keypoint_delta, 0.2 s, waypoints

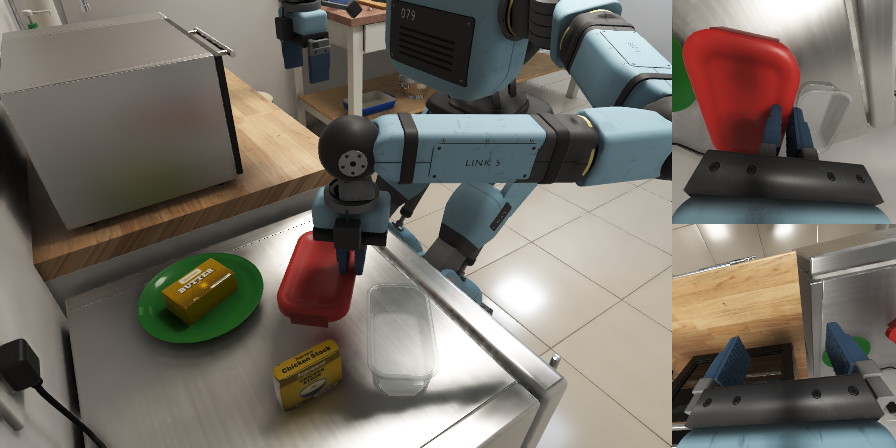R -66 260 842, 0 100 0, 52 0 -85, 94. L 11 408 455, 0 100 0, 98 0 -17, 11. Camera 1376, -2 60 80, 100 3 0

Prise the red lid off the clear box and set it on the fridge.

R500500500 L466540520490501501511501499
